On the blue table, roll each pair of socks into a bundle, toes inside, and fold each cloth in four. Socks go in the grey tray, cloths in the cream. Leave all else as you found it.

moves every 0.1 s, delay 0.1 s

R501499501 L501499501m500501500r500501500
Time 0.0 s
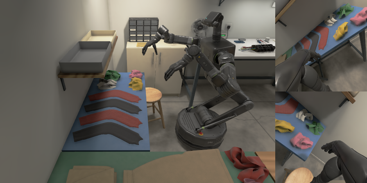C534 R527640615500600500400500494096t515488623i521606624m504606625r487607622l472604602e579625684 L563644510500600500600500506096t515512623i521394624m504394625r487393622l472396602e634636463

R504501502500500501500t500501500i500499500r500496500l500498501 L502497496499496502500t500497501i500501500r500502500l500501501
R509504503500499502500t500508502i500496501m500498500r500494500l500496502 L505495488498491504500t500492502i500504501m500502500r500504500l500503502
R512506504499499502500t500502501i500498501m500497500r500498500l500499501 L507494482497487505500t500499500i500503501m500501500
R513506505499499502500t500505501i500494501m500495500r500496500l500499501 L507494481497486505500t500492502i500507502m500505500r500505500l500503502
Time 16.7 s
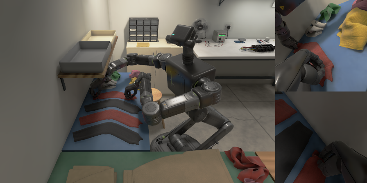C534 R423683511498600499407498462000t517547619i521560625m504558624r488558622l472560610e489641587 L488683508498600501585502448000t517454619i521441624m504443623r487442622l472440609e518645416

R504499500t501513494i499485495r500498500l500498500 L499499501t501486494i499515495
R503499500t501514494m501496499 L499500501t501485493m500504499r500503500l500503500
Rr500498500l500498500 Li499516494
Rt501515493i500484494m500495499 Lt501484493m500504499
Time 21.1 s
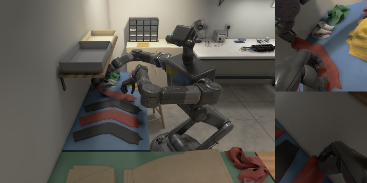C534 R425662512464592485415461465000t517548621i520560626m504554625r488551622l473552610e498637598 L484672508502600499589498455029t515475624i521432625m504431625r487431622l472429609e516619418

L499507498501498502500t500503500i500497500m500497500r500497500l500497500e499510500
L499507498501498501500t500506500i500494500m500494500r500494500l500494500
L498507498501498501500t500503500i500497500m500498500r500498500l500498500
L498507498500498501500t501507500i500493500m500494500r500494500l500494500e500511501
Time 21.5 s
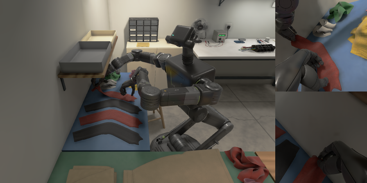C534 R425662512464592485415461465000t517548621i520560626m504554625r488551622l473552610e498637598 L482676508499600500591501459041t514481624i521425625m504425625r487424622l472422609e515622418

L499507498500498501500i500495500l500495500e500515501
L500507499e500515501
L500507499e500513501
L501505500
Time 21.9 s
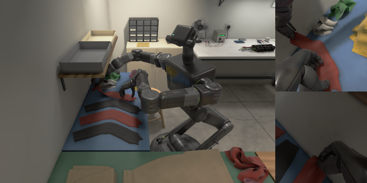C534 R425662512464592485415461465000t517548621i520560626m504554625r488551622l473552610e498636599 L481680507498600500592502461052t515487624i521420625m504420625r487420622l472417609e516628418

L501505500
L502506500e500510501
L501505499e500513500
L501502499
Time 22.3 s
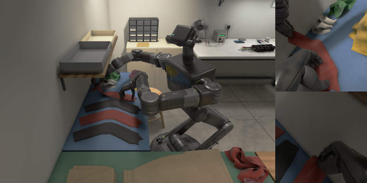C534 R425662512464592485415461465000t517548621i520560626m504554625r488551622l473552610e498637598 L481683507498600500592502460052t515487624i521420625m504420625r487420622l472417609e516631418

hold
Lt499500500
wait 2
Lt499498501i500501500m500501500r500501500l500501500
L500501500t500496500i500502500r500506500l500506500
Lt500491500i500504500m500502500
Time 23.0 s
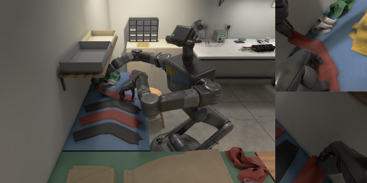C534 R425662512464592485415461465000t517548621i520560626m504554625r488551622l473552610e498637598 L481683507498600501592502460052t515487624i521420625m504420625r487420622l472417609e516633418

L500501500t501485498i500507499m500504499l500505500
Lt501485498i500508499m500505499r500503500l500503500
L500501499t501487498i500508499m500506499r500504500l500504500
L500500499t501492499i500506500m500505500r500505500l500505500
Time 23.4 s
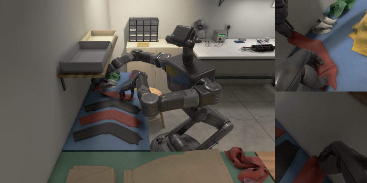C534 R425662512464592485415461465000t517548621i520560626m504554625r488551622l473552610e498637598 L481683508498600500592502460038t515477624i521425625m504423625r487425622l472423609e516633418

R501498499 L500500500t500494499i500506500m500505500r500505500l500505500
L500500500t500495499i499506499m500505500r500505500l500505500
L500500500t500495499i499505499m500505500r500505500l500505500
L500500500t500495499i500505499m500504500r500504500l500504500
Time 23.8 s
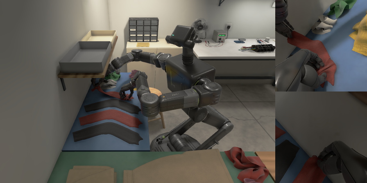C534 R425662512464592485415461465000t517548621i520560626m504554625r488551622l473552610e498637598 L480683508498600500592502460019t516466622i521433624m504431624r487432622l472430609e515633418

L500499500m500503500r500503500l500503500
L500499500t500497500i500504500m500503500r500503500l501503500
L500499500t500497500r500503500l501503500
L500499500i500503500m500502500r500503500l500503500
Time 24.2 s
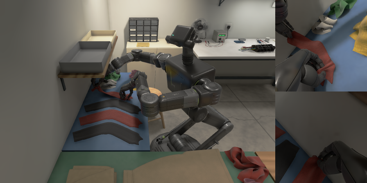C534 R424662512464592485415461465000t517548621i520560626m504554625r488551622l473552610e498637598 L480683508498600500592502461010t516462621i521438624m504435624r487436622l472434609e515633419

L500499500t500496499i500504499m500503500r500503500l500503500
L500500500m500503500r500503500l500503500
L500500500t501496499i500503499m500503500
L500499500i500503500r500502500l500502500
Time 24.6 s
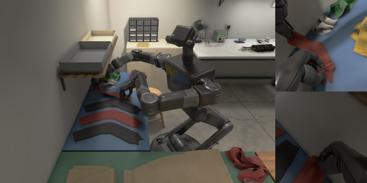C534 R424662512464592485415461465000t517548621i520560626m504554625r488551622l473552610e498637598 L479683508498600500592502461005t516459621i521441624m504438624r487440622l472438609e515633419

L500499500m500502500
Lt500496499i500504500r500502500
Li500504499m500502500l500502500
Lt501495499m500502500r500502500
Li500504499l500502500
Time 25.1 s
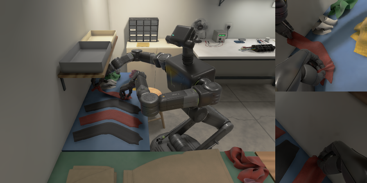C534 R424662512464592485415461465000t517548621i520560626m504554625r488551622l473552610e498637598 L479683508498600500592502460003t516459622i521442624m504441624r487443622l472441609e515633419

Lt501494498m500502499
Li499505499m500502499r500501500l500501500
Lt501493498r500501500l500501500
Lm500502500
Lm500503500r500501500l500501500
Li500506498r500501500
R501498499500500501500 L500499499t501492497r500502500l500501500
R502496499499500502500 L501491499501500501500m500503499l500501500
R502493499499500503500 L501482499501501501500
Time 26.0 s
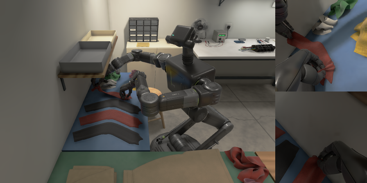C534 R424662512463592485415460465000t517548621i520560626m504554625r488551622l473552610e498637598 L479682508498600501592502460002t516459622i521442625m504442625r487446622l472444609e515633419

R502491499499500504500 L501476498500502502500
R503492499498500504500 L501475498500502502500
R503493499498500504500 L502476499501502501500
R502492499499500504500 L501477498501502501500e501485498
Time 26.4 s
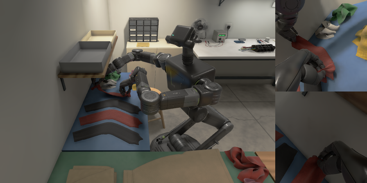C534 R425659512459590483417456466000t517548621i520560626m504554625r488551622l473552610e499636599 L479674508496600501591504458001t516459622i521442625m504443625r487447622l472444609e515629418

R501492496499500504500 L501477495501502502500e502477495
R501492492499500504500 L502476493501502502500e503473492
R502494490499500504500 L502477492501502502500e504478491
R501493490498500504500 L502476491501502502500e505479491
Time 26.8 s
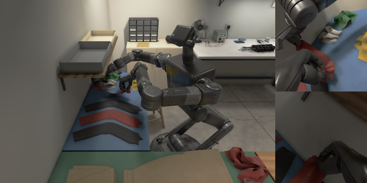C534 R425656510453586481420450467000t517548621i520560626m504554625r488551622l473552610e499637599 L479663506494600503589507456001t516459622i521442625m504443625r487447622l472444609e516620415

R501493491498500503500 L502476491501502502500e505482491
R502494489499500503500 L502477491501502502500e505487489
R502495481 L502485483501502501500
R502497473 L503495474500502500500
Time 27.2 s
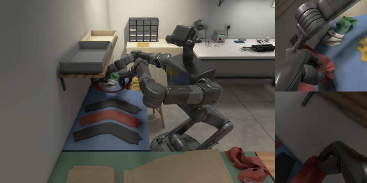C534 R425654505449584480422445468000t517548621i520560626m504554625r488551622l473552610e497638597 L479654502491599505588510453001t516459622i521442625m504443625r487447622l472444609e519613410

R502499468 L503499469
R502499468 L503499469500502500500
R502498469 L504499470
R502498469 L504499470500502500500
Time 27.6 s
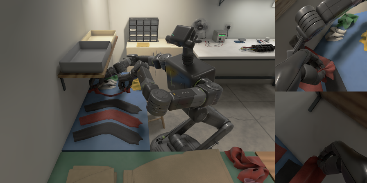C534 R425654492449584480422445468000t517548621i520560626m504554625r488551622l473552610e489643587 L480654489491599505586510451001t516459622i521442625m504443625r487447622l472444609e523614399

R502499469 L504499470
R502499468 L503499470500501500500e517501474
R502498468 L503499470500502500500
R503498471 L503499471
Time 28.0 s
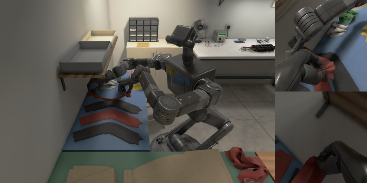C534 R425653479449584480422445468000t517548621i520560626m504554625r488551622l473552610e482646574 L481653476491599505585511449001t516459622i521442625m504443625r487447622l472444609e530616387

R502499482 L503499482
hold
L501499501
R501499501
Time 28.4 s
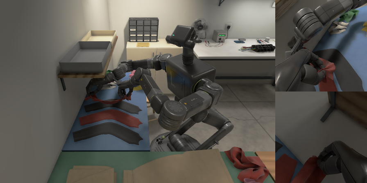C534 R426653472449584480422445468000t517548621i520560626m504554625r488551622l473552610e478647566 L481653470491599506585510448001t516459622i521442625m504443625r487447622l472444609e535617381

hold
hold
hold
R501499499
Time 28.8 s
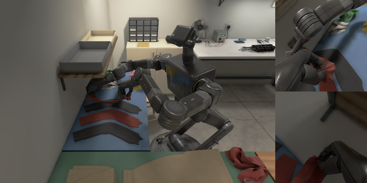C534 R426654472449584480422445468000t517548621i520560626m504554625r488551622l473552610e478647566 L481654470491599505585510448001t516459622i521442625m504443625r487447622l472444609e535617381

hold
hold
hold
R502504489501500498500 L503505490
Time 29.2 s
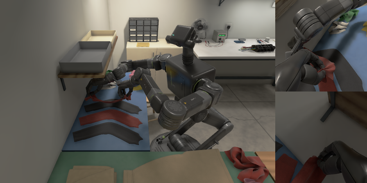C534 R425654472449584480422445468000t517548621i520560626m504554625r488551622l473552610e478647566 L481654470491599505585510448001t516459622i521442625m504443625r487447622l472444609e535616381

R502510479502500495500 L504510480499500499500
R502512474503500494500 L504513474
R501511476503500494500 L503513476500500499500
R500512481503500493500 L503513481499500499500
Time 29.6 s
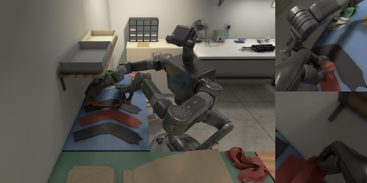C534 R426658464455588482419452467000t517548621i520560626m504554625r488551622l473552610e476648559 L482658462492600505585509448001t516459622i521442625m504443625r487447622l472444609e539619376

R500512485503500492500 L504513486
R500512488503500492500 L503513489499500499500
R499513488503500492500 L503514488499500498500
R499513487503500492500 L503514488e508505493
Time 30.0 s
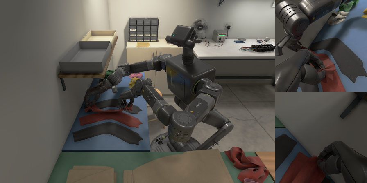C534 R426664457466593486414464465000t517548621i520560626m504554625r488551622l473552610e474648550 L483664456494600503585507448001t516459622i521442625m504443625r487447622l472444609e543623372

R500513487503500492500i500480492 L503513488
R499512490503500492500 L503512491499500499500
R499510493503500493500 L503512494
R499510495503500493500 L502511495
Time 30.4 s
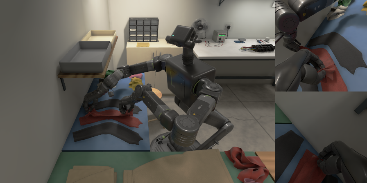C534 R425671453478597491410476463000t518548621i521560626m504553625r488551622l473552610e473648543 L484671451496600502585505448001t516459622i521442625m504443625r487447622l472444609e547626369

R499510495503500492500r500499500 L502511495
R498511494503500492500 L502511495500500499500
R498511494503500492500 L502511495
R499510496503500494500 L502510496499500499500
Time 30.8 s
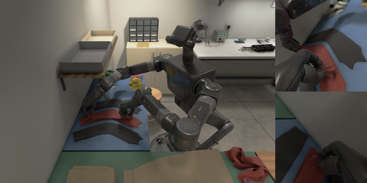C534 R425676450490599496408489463000t518548621i522560626m504553624r488550622l473552610e473648538 L485676449497600502585504448001t516459622i521442625m504443625r487447622l472444609e548629368

R499508498502500496500 L503509498
R499508498501500496500 L502509499
R499508499501500496500 L502508499
R500505500 L501504500
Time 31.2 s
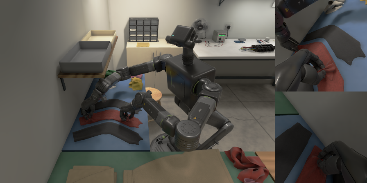C534 R424680449497600499407497462000t518548621i522560626m504553624r488550622l473552610e473648534 L485680448498600501585503448001t516459622i521442625m504443625r487447622l472444609e549631367

hold
hold
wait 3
R500499502
L501500501
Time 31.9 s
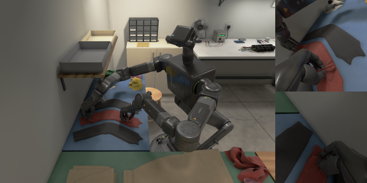C534 R424681449498600499407498462000t518548621i522560626m504553624r488550622l473552610e473648533 L485681447498600501585503448001t516459622i521442625m504443625r487447622l472444609e549632367

hold
hold
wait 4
R501501501 L501500501
R501502500 L501502500
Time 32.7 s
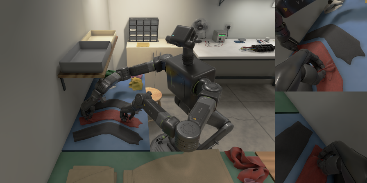C534 R424681449498600499407498462000t518548621i522560626m504553624r488550622l473552610e473648533 L485681448498600501585503448001t516459622i521442625m504443625r487447622l472444609e549632367

R500502500t500512494i499484494m500497498r500502500l499501500 Lt500493498
R499501500t498499500i499492497m500502499r500506500l500505500 L502500499
R498500500t497489503i499498499m500506501r500510500l498509500 L503500499t500497499i500504499m501501500r500498500l500499500
R498500499t497487503r500507500l500507500 L503500499t500504501i500499500m500498500r500494500l500495500
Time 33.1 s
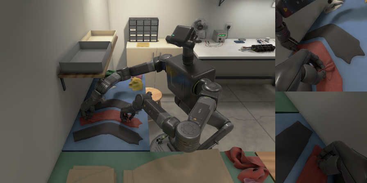C534 R424682449498600499407498462000t518546621i522559626m504553624r488553622l472555610e473648533 L486682447498600501585503448001t516459623i521442625m504443625r487447622l472444609e550633367

Rt497484503i499502499m500508501r500507500l500506500 L503500499t499509502i500496501m500495501r500493500l500494500
R499500500t498487503i500503500m500504501r500503500 L503500499m500496501r500494500l500493500
R499500500t498486502i500507500m500504500r500505500l501505500 L503499499t499512501i500493500m500493500r500492500l500492500
R499500500t499489501r500503500 L503500499t500508501i500496500m500496500r500497500l500497500
